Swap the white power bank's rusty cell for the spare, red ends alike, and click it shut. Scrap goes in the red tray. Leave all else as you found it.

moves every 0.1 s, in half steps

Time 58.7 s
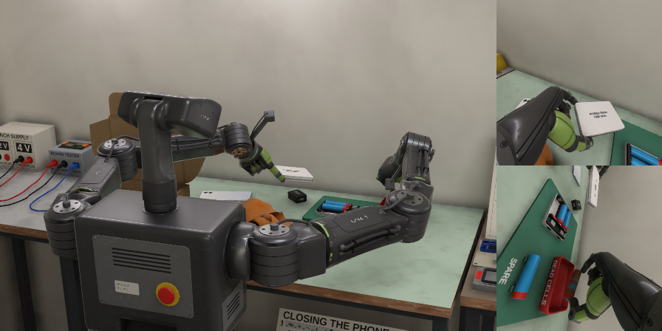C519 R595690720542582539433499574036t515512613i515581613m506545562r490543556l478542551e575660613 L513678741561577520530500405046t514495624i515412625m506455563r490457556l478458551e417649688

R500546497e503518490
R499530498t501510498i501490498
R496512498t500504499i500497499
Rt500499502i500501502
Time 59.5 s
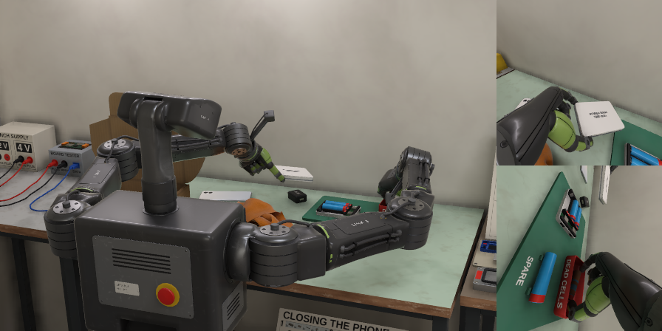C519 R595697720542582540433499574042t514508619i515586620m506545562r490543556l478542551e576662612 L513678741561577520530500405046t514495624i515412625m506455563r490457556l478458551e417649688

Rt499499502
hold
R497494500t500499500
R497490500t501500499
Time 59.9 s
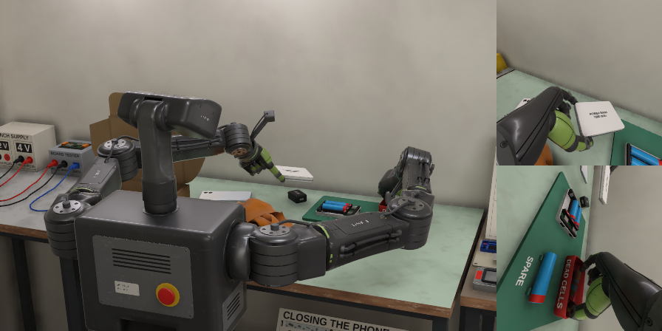C519 R595697720542582540433499574043t513507621i515586621m506545562r490543556l478542551e576662612 L513678741561577520530500405046t514495624i515412625m506455563r490457556l478458551e417649688

R499488498
R498488497m500499503r500498502l500498502
Ri500501500m500499506r500499504l500499503
Rt501500500r500497504l501498506
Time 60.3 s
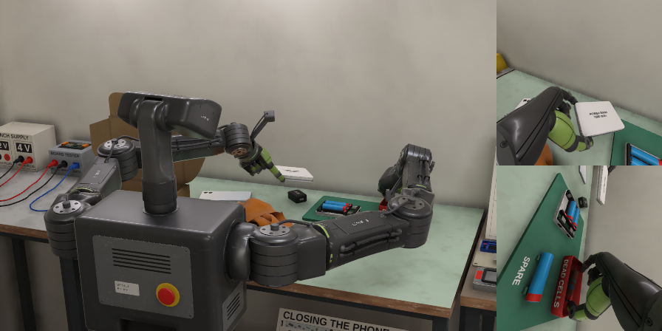C519 R595695719542582540433499574043t514507620i515586621m506544565r490542558l478541552e576662612 L513678741561577520530500405046t514495624i515412625m506455563r490457556l478458551e417649688

Rm500500506r500499506l500500504 Lt503472497
Ri500501500m500500505r500500504l500500502
R497494500t500499500m500499505r500500504l500500502
R495476496
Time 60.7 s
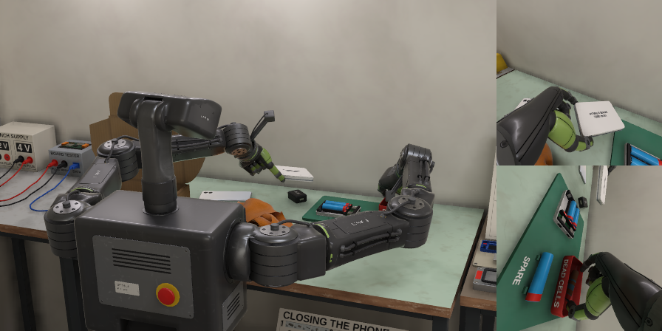C519 R595695720542582540433499574043t515507620i515587621m506544572r490541564l478540557e576662612 L513678741561577520530500405046t514495624i515412625m506455563r490457556l478458551e417649688

R492460489t500498502i500504504r500500502
R483458463500492500500t499488505i500513505l501500501
R472470437500480500500r500500501
R467486423499466498500t502491501
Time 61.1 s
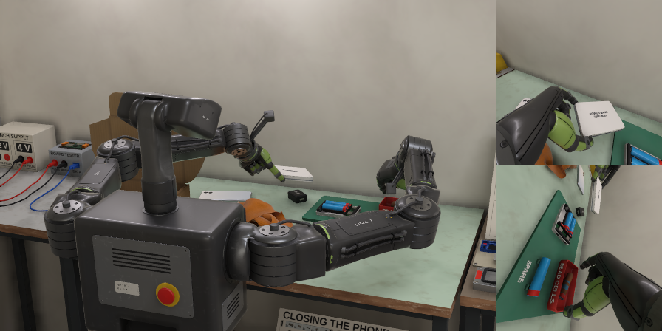C519 R592688713539581543428499569060t514496625i515600626m506543574r490540566l479540558e580660605 L513678741561577520530500405046t514495624i515412625m506455563r490457556l478458551e417649688

R465500424499458498500t501498500l500499501
R475508444499462498500t500499500e514506465
R483510466497470500500
R490506483498480501500
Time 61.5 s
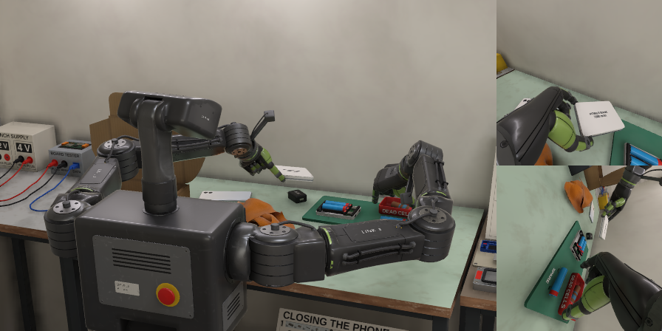C519 R586689701528581551412500548063t515494625i515600626m506543574r490540566l478539559e583661595 L513677741561577520530500405046t514495624i515412625m506455563r490457556l478458551e417649688

R495504489500490500500
R497500495500496500500
hold
hold
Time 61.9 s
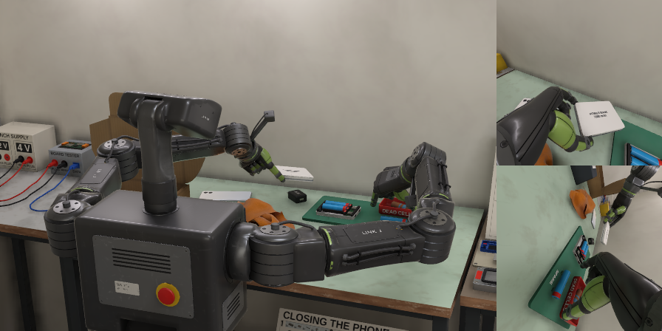C519 R586690700525582552410500543063t515494625i515600626m506543574r490540566l478539559e583662595 L513678741561577520530500405046t514495624i515412625m506455563r490457556l478458551e417649688

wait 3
Rt500499499i500502499
Rt500497499i500504499
Rt500495498i500505498
Rt500495499i500506498
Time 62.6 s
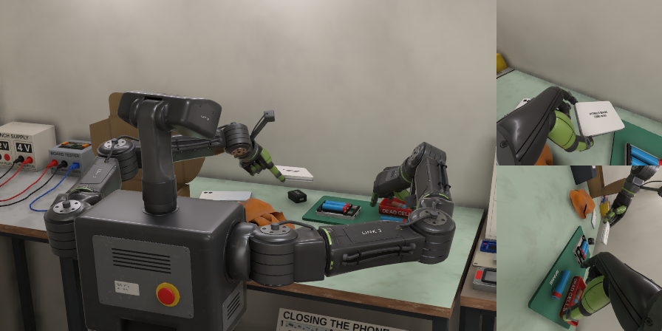C519 R586690700525582552410500543066t515491624i515601625m506543574r490540566l478539559e583662595 L513678741561577520530500405046t514495624i515412625m506455563r490457556l478458551e417649688

hold
hold
hold
hold
R499504498t500511501i500490501
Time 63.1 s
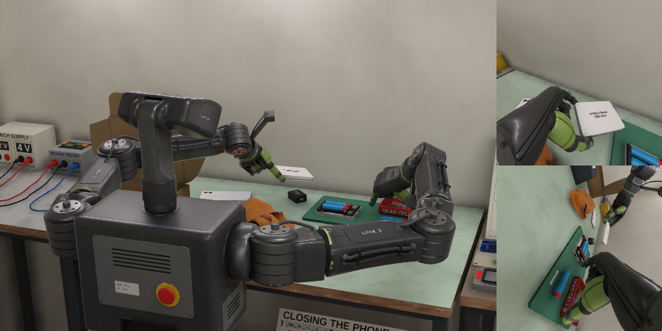C519 R586690700525582552410500543070t515488623i515603624m506543574r490540566l478539559e583662595 L513678741561577520530500405046t514495624i515412625m506455563r490457556l478458551e417649688

R499510498499498498500
R499516498t500507500i500495500
R499520498t500501500i500501500
R499518498t500507501i500494501r500500499
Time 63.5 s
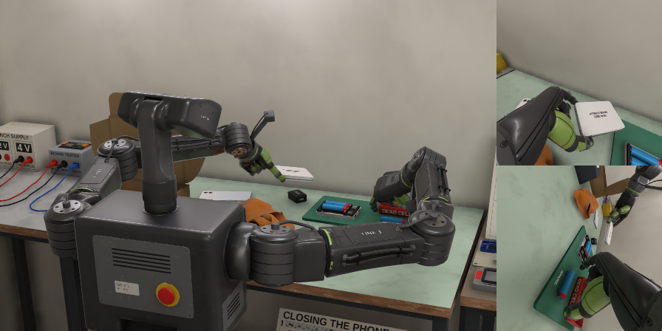C519 R586694700525582552410501543056t515498624i515596625m506543574r490540566l478539559e583664595 L513678741561577520530500405046t514495624i515412625m506455563r490457556l478458551e417649688

R497514500500498500500t500503500i500498500r499500500
R497510500t500501500r500500501
R497508500t500504500i500498499r500500501
R499506498t500505500i500490500
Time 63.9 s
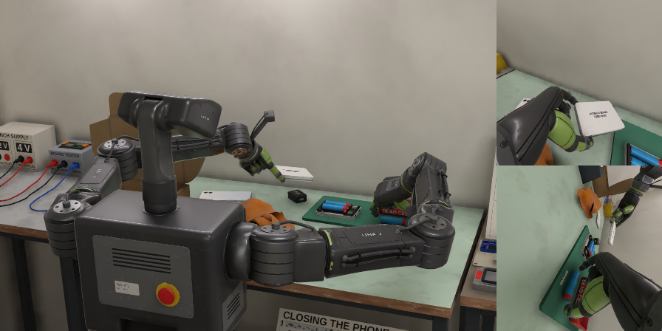C519 R586697700524582552409500542051t515502624i515592625m506543574r490540566l478539559e583665595 L513678741561577520530500405046t514495624i515412625m506455563r490457556l478458551e417649688

R499506498i500495500
Rt500504500i500495500
Rt500504500i500501500
Rt500504500
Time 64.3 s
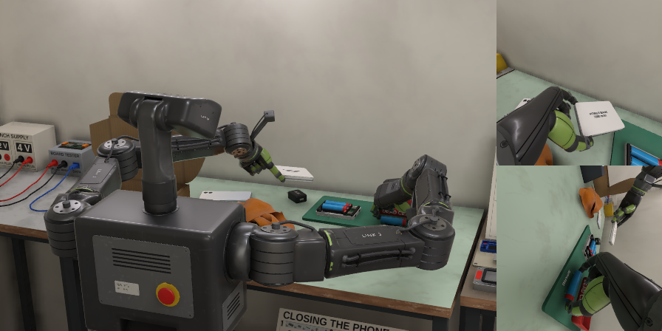C519 R586698700524582552409500542042t515507624i515586625m506543574r490540566l478539559e583666595 L513678741561577520530500405046t514495624i515412625m506455563r490457556l478458551e417649688

Ri500496500r500500499
Rt501510500i501487500m500500498r500500497l501500498
Rt501517499i502481499m500500497
Rt501519498i502481498m500500497r500500497l501500497
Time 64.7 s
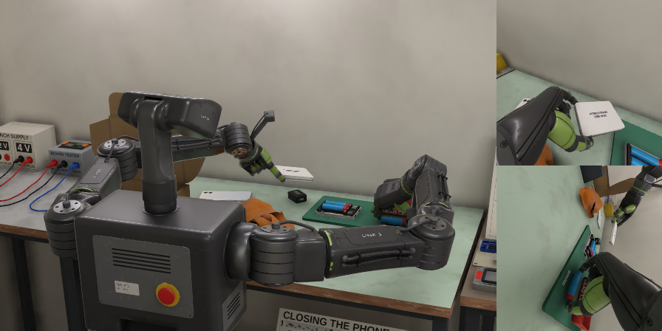C519 R586698700524582552409500542039t515509625i515584626m506543572r490540564l479539558e583666595 L513678741561577520530500405046t514495624i515412625m506455563r490457556l478458551e417649688

Rt501520498i501481498m500500497r500500497
Rm500500497r500500497l501500498
Rm500500497r500500497l500500498
R496496498m500500497r500500497l500500498
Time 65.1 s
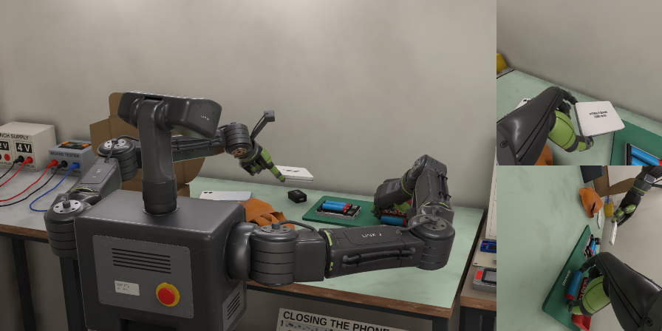C519 R586698700524582552409500542039t515509625i515584626m507543568r490540561l479539555e583666595 L513678741561577520530500405046t514495624i515412625m506455563r490457556l478458551e417649688

R496492498
R497486500m500500497r500501497l500501498
R497478500
R497472500
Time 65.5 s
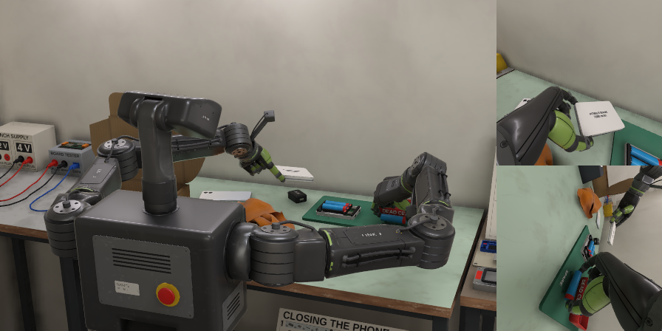C519 R586696700524582552409500542039t515509625i515584626m507543565r490540558l479540552e583665595 L513678741561577520530500405046t514495624i515412625m506455563r490457556l478458551e417649688

R498470497m500501498r500501499l500501499
R499472498
R499480498
R497488500m500501499r499501499l500501499
